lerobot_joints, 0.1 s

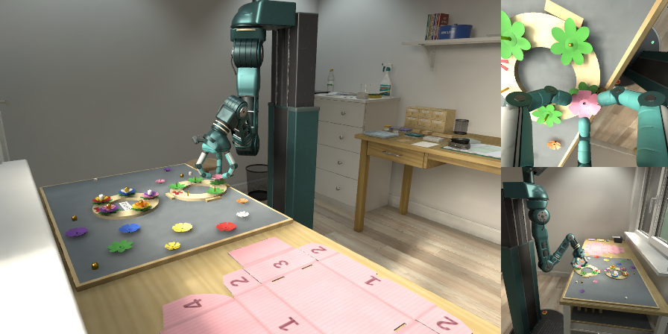R joints -55 -3 140 -31 -107 -146, 280 188 47, 0 1 -100, -100 -6 0, 42, tips 0 -29 137, 25 15 136, -25 14 136. Torso joints 617. Base. Camera 660 1282 416, -40 -87 -28, -91 42 0
{"j1.pos": -54.8, "j2.pos": -2.6, "j3.pos": 139.9, "j4.pos": -31.4, "j5.pos": -106.5, "j6.pos": -146.1, "grip.pos": 28, "thumb_x.pos": 0.0, "thumb_y.pos": -29.5, "thumb_z.pos": 136.7, "index_x.pos": 25.3, "index_y.pos": 14.6, "index_z.pos": 136.2, "middle_x.pos": -25.0, "middle_y.pos": 14.4, "middle_z.pos": 136.2, "t1.pos": 616.6, "forward.pos": 0.0, "left.pos": 0.0, "turn_left.pos": 0.0}

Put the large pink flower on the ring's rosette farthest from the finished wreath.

{"j1.pos": -54.9, "j2.pos": -4.2, "j3.pos": 138.3, "j4.pos": -31.0, "j5.pos": -103.7, "j6.pos": -144.3, "grip.pos": 26, "thumb_x.pos": 0.0, "thumb_y.pos": -27.6, "thumb_z.pos": 135.9, "index_x.pos": 23.5, "index_y.pos": 13.7, "index_z.pos": 135.5, "middle_x.pos": -24.0, "middle_y.pos": 14.0, "middle_z.pos": 135.9, "t1.pos": 616.6, "forward.pos": 0.0, "left.pos": 0.0, "turn_left.pos": 0.0}
